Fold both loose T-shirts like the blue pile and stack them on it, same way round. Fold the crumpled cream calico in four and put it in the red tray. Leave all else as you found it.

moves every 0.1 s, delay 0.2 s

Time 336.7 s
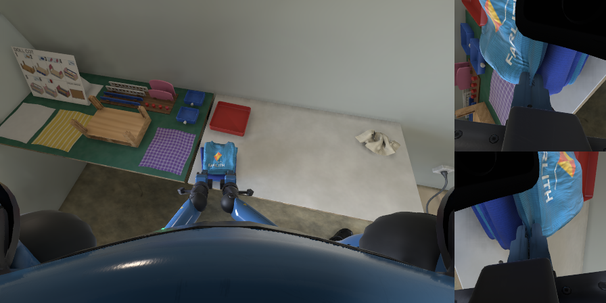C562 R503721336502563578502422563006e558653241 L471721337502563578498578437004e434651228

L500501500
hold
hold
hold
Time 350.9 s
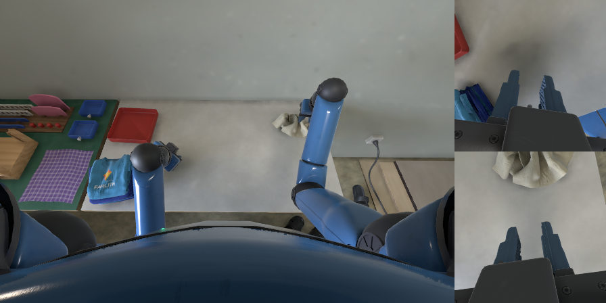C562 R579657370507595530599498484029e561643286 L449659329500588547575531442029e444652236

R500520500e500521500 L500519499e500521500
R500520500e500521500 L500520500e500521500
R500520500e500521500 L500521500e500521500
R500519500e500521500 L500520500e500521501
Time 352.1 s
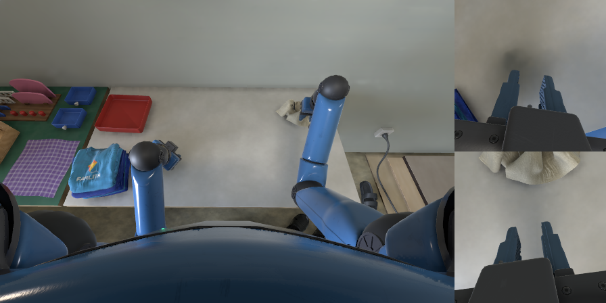C562 R579655370507595530599498484029e561643287 L449657329500588547575531442029e444653237

hold
hold
R504500502501497499500 L507500505501502500500
R509499504501493497500 L515499510502506501500
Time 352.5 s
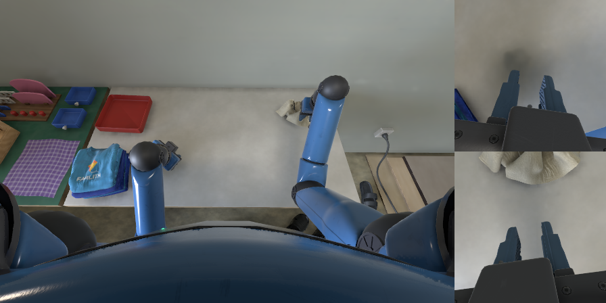C562 R579655370507595530599498484029e561643287 L449658329500588547575531442029e444653237

R513499506502489495500 L524498515504509503500
R516499507502486493500 L530498518505512504500
R518499508502484493500 L533498519506513504500
R518499508503484493500 L534498520506513504500
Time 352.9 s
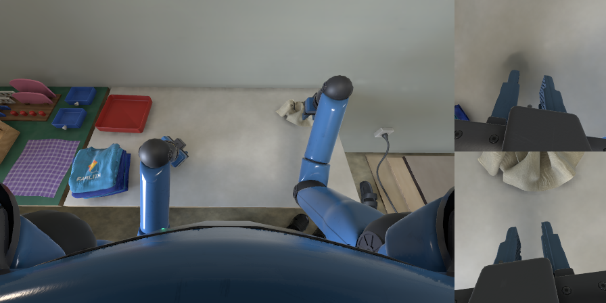C562 R583655371508594532600494494029e562643287 L455657333502587550570534437029e444653240

R517498508503484493500 L534497520505513504500
R516498508502484493500 L535497519505513504500
R516499508502485493500 L535498518506513504500
R516500507503485493500 L536498518506513504500
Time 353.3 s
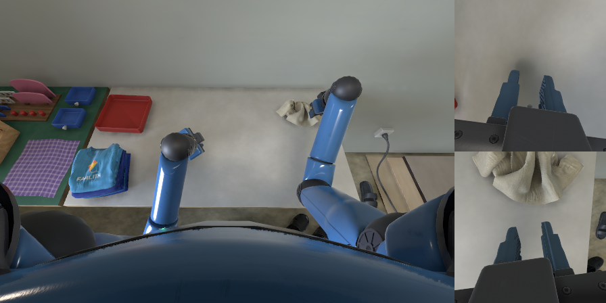C562 R591654375509592538596481521029e565642287 L472656343508582556552545427029e445653247

R515499507503484493500 L536498518506513504500
R515499507503484493500 L536498518505513504500
R515499507503484493500 L537499518505513503500
R514499507503485492500 L538499517506513503500
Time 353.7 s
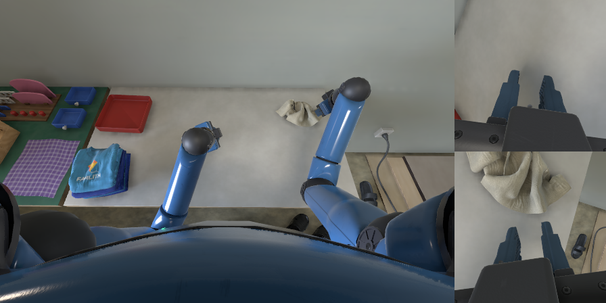C562 R598654379509589544586470542029e568642288 L488655351514578561533554423029e449653254

R514500507503485492500 L538499517506513504500
R513499506503485493500 L538498517506512504500
R513499506504485493500 L538498516506512503500
R513500507505485493500 L539499516506512502500
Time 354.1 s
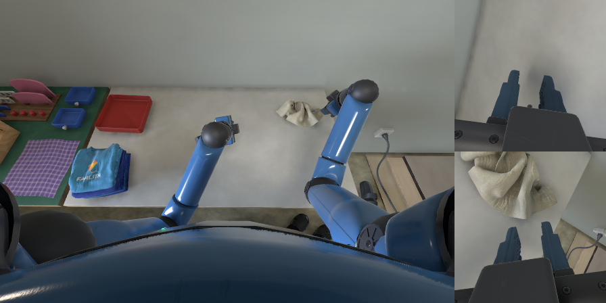C562 R605654382508586550569459559029e571641288 L505655359522574564514562423029e454652262

R513500506505485493500 L540499516507511502500
R512500506505485492500 L540499515507511502500
R512501506505485492500 L540499515506512503500
R511501506505485493500 L540499515506512503500
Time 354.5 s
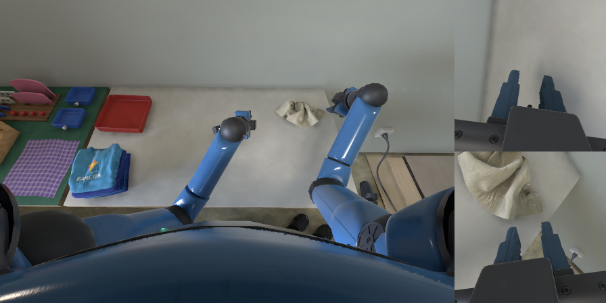C562 R610654385505582557549448570029e574641287 L522655366530569566499570428029e461649269

R511502506505485493500 L541499515507511502500
R511502506505485492500 L542500515507511502500
R511502505505485492500 L542500514507511503500
R510502505505485493500 L542499514506511503500
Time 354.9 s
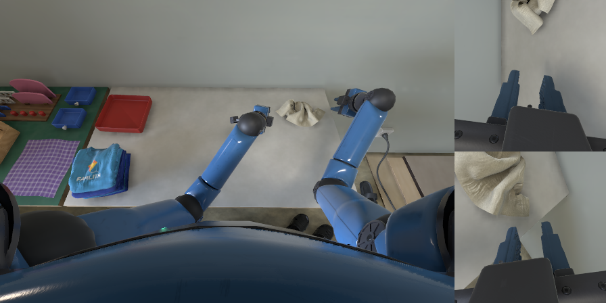C562 R615655387500577564525438574029e577640286 L541654373539564567483576437029e469645276

R510502505505485493500 L543500514506511503500
R509502504505485493500 L542500513506511502500
R507502503504488494500 L534500510505509502500
R505501502502492496500 L523499507504507501500
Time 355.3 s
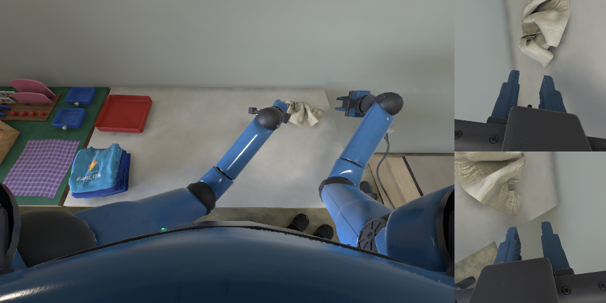C562 R620656390493572569500431573029e580639287 L560655379547559565470580449029e478639283

R503500501501496498500 L511499504
hold
L500500499500500500500
hold
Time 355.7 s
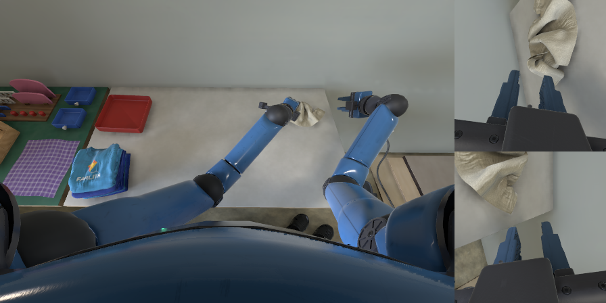C562 R622657391489571570489429570029e583637287 L569654382551557564465582455029e484634287

L500501500
R500504500e499505500 L499505500e500505500
R499512500e500513500 L499512500e500513500
R499520500e499520500 L499519500e500519500
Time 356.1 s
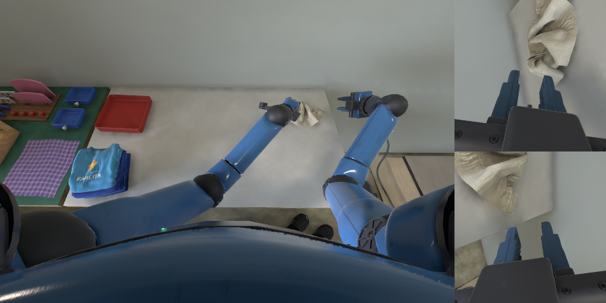C562 R622657391489571570490429570029e583637288 L569655382551557564465582455029e484633287

R500525500e499522499 L500524500e500521500
R500526500e499522499 L500526500e500521500
R500522500e500521499 L500523500e500521500
R500519500e500520500 L500519500e500520500
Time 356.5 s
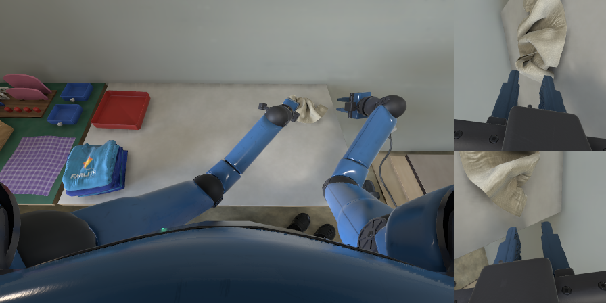C562 R622658391489571570490429570029e583636287 L569656382551557564465582455029e484633287

R500518499e500520500 L500518500e500520500
R500515499e501520501 L500515500e500520500
R500508500e501514501 L500508500e501514500
hold
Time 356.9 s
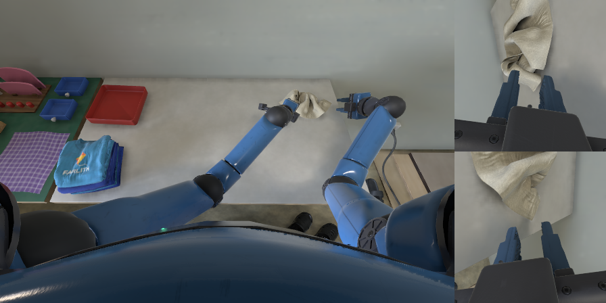C562 R622658391489571570490429570029e583637287 L569656382551557564465582455029e484633287

L500499499
hold
hold
R499500501499499498500 L500500501498497498500
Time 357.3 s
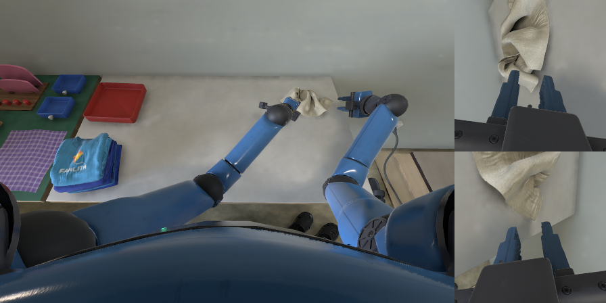C562 R622656391489571570490429570029e583637288 L569654382551557564465582455029e484634288

R499499502497497496500 L501499503496494496500
R499498504496496495500 L502498504494492493500
R499498505495496494500 L502497504492489491500
R498497505494496493500 L502497504491488491500
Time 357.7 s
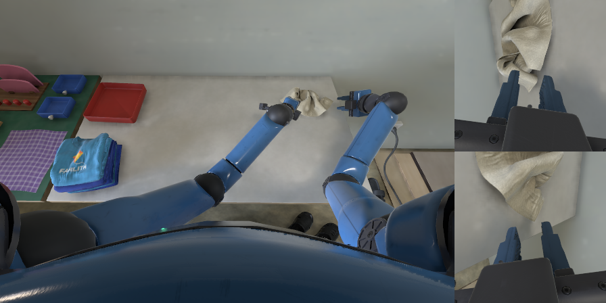C562 R622656391490573568485432571029e583637289 L569654383550558565471582450029e485633288

R498497505493495493500 L503497504490488491500
R498497505494495493500 L503497505490488490500
R498498505494495493500 L503497505491488490500
R498497505494495493500 L502498504491488491500
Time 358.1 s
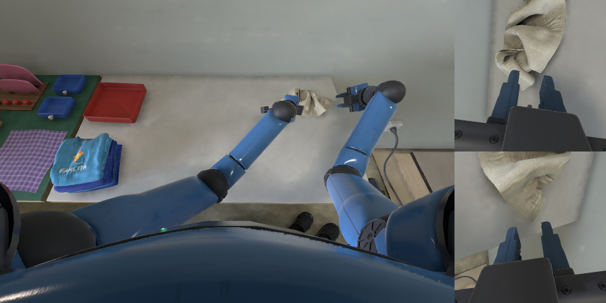C562 R621655393493579561475439575029e584633294 L570653385547560565490577437029e487630290

R498497505494495493500 L503497504491488491500
R499497506494495493500 L503497504491488490500
R499497505494496493500 L503497504491488490500
R498496505494496493500 L503497504491488491500
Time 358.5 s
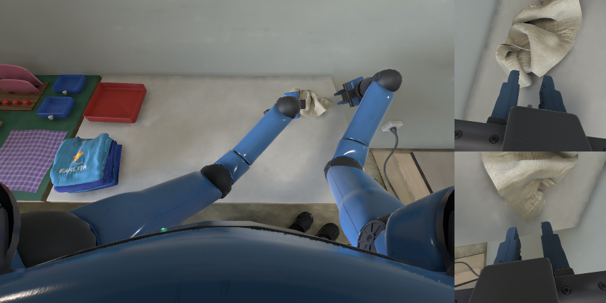C562 R620654396497585553462450578029e583630299 L571652387544562565514567427029e490627292

R498497505494495493500 L503497504491488491500
R499497505494495493500 L502497504491488490500
R499497505494495493500 L502497504490488490500
R499496505494495493500 L503497504490488491500
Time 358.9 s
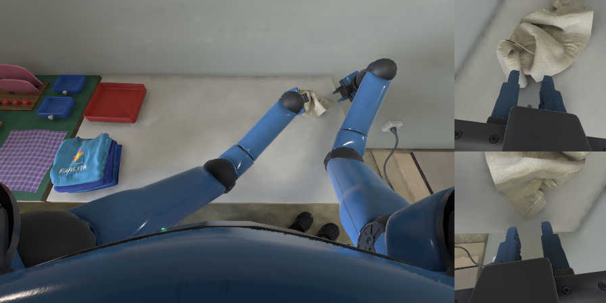C562 R619653398504590544451463579029e583625304 L573651389541565564540551423029e493623295

R498496505494495493500 L503497504491488491500
R498497505494496494500 L503497503491488491500
R499497505494496493500 L503497503491488490500
R499496505494495493500 L503497504491488490500
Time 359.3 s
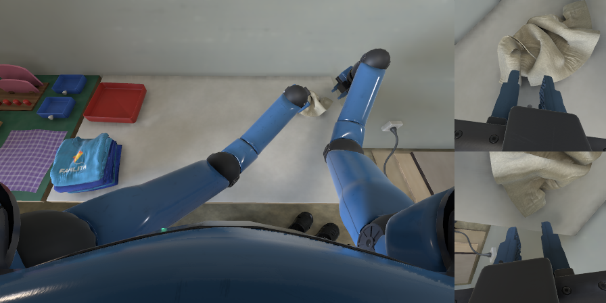C562 R619652401510593536442476578029e581621309 L574650391539568562560532427029e495619297

R499496506494495493500 L503498504491488491500
R499496505494495493500 L503497504491488491500
R499496505494495493500 L503497504491489491500
R499497504495496495500 L502497503493491492500
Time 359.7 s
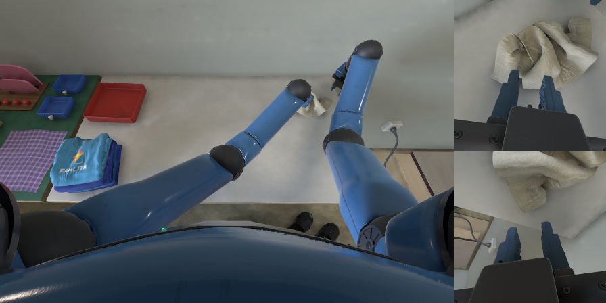C562 R618650403518594528434490575029e580616314 L576649392538571559576512436029e497614300

R499497503497498496500 L502498502495493494500
hold
L500499500
R500499500500500500500 L499499500500500500500
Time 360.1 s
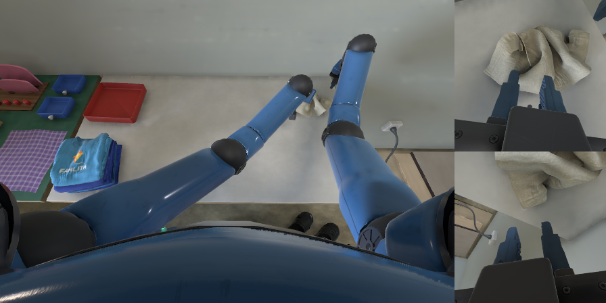C562 R618649405524594523430500572029e578612318 L577648394538573557584498446029e499609302

R500500500
hold
L500500499
R500504500e500505500 L500505499e501504500
R500513500e500513500 L500513500e501512500
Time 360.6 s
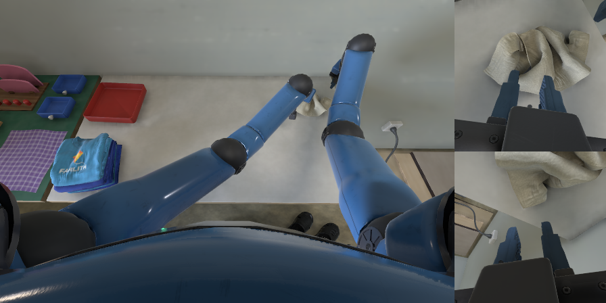C562 R618649405524594523430500572029e578611318 L576648394538573557584498446029e499609303

R500520499e500520500 L500520500e500518500
R500523500e500521499 L500523500e500520500
R500521500e500520500 L500521500e500519500
R500516500e500519501 L500516500e500519500
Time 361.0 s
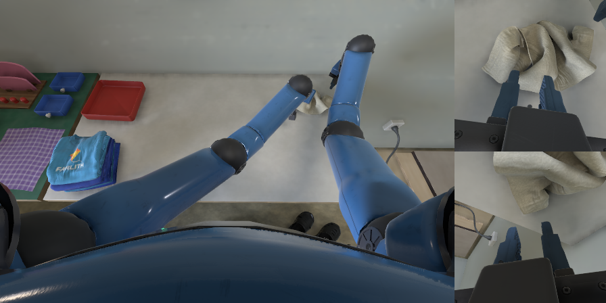C562 R618650405524594523430500572029e578612318 L577649394538573557584498446029e499609303

R500507500e501513501 L500507500e501513501
hold
hold
hold
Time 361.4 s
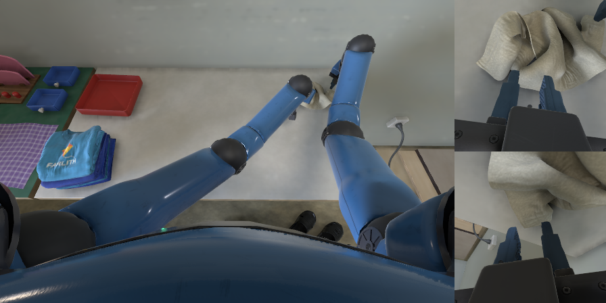C562 R618649405524594523430500572029e578611318 L577648394538573557584498446029e499609303

hold
R501502500 L502502501
R501504501 L504504503501501500500
R502507501 L506506505
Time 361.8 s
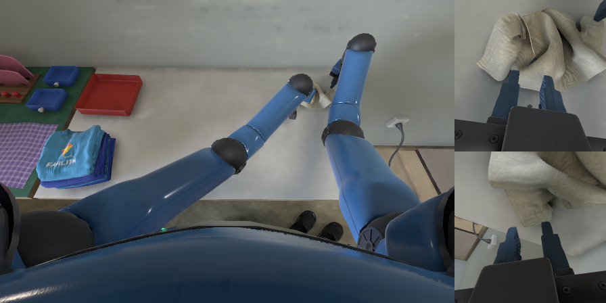C562 R618649405524594523430500572029e578611318 L577648394538573557584498446029e499609303

R502509501 L507509505502501500500
R502510501 L506509505502501500500
R501511501 L504511504502501500500
R501512500 L502510503
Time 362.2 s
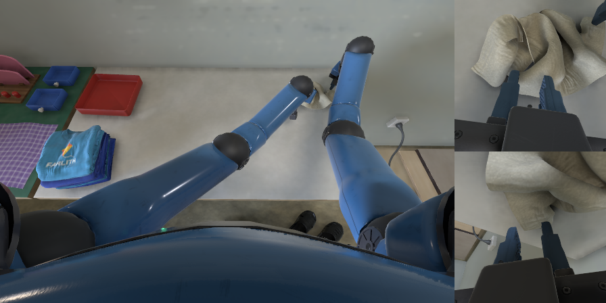C562 R619652406524594523430500572029e579611318 L579651396539572558584499445029e501605304

R500512500 L501512501
R500509500 L501509501
R500506500 L500507500
R500504499500500500497 L500503500
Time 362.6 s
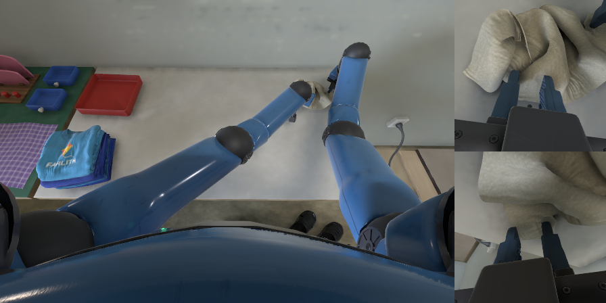C562 R620657406524595523430500572029e579612318 L580656397539571559583500444029e503600306

hold
hold
R500503500499500500509 L500502500
hold
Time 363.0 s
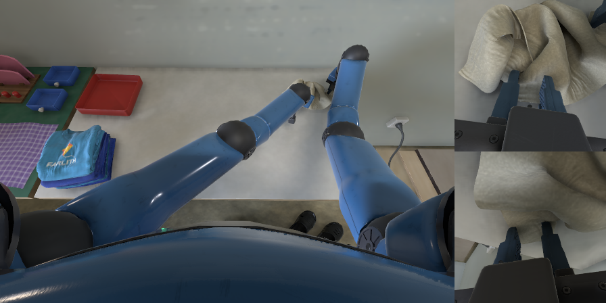C562 R620658406524594523430500572029e579612318 L581657398539571559583500444029e504597307

hold
hold
hold
hold
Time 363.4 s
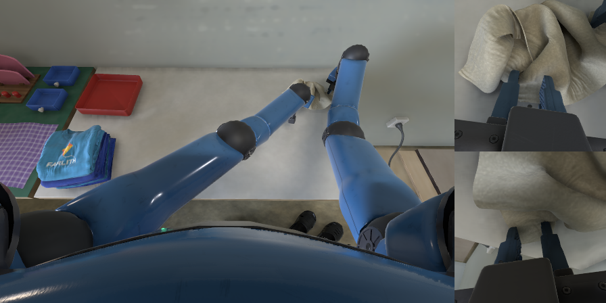C562 R620658406524594523431500572028e579612318 L581657398539571559583500444029e504597307

R499504500499500500493 L500502500500500500495
R499504500499500500490 L501503499500500500490
R499504501
R498504501499499500490 L501503499499500500492
R499504500499500500494
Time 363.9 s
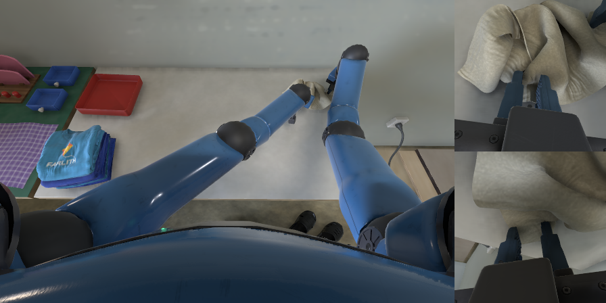C562 R619658407524594523431500572021e579611318 L581657397540570559583500444019e504597307

R499504501500500500492 L501503500499500501497
L501503499
R500504501499500500497 L501503499500500500497
R499504501 L501503499
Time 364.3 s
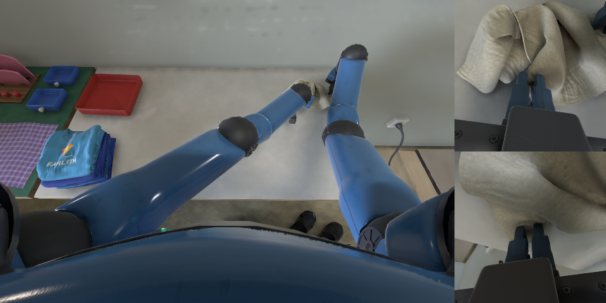C562 R619658407524594523430500572010e579611319 L581657397539571559583500444009e505594308

R499504501499500500495 L500503499
L501503499
R499504501
L501503498
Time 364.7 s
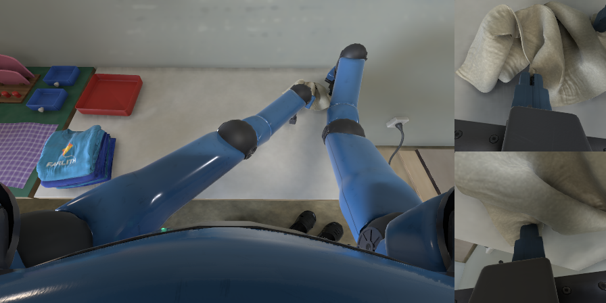C562 R619658407524595523430500572000e578610319 L582657397540570559583500444003e504596307

hold
hold
hold
hold
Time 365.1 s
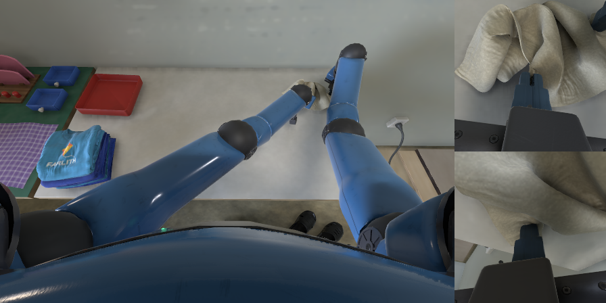C562 R618658408524595522430500572000e578610319 L582657397540570559583500444003e504596307

R500502500
R500500500
R501498500
R502495500501500501510
R504496500501499501509
R506498499500498502516
R508499499499497502500
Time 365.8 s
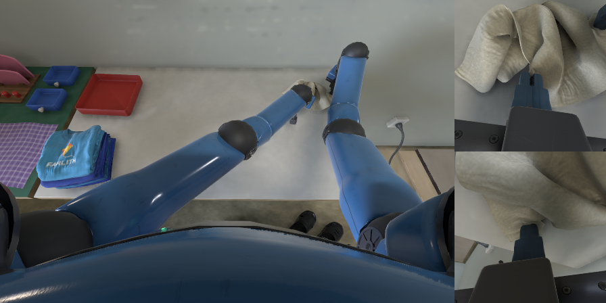C562 R619657407523595523430499572000e579610319 L582657397540570559583500444003e504596307

R509499498499497502519
R508500498500497502500
R507501499500497501503
R504503500500498501500
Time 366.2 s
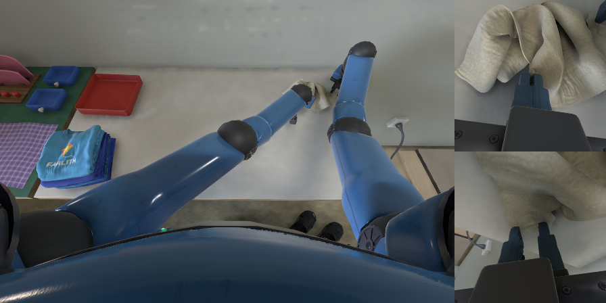C562 R622656407519595523427498569024e581609319 L582657397540570559583500444003e504596307

R501505500
R500507500
R500508500
R500507501
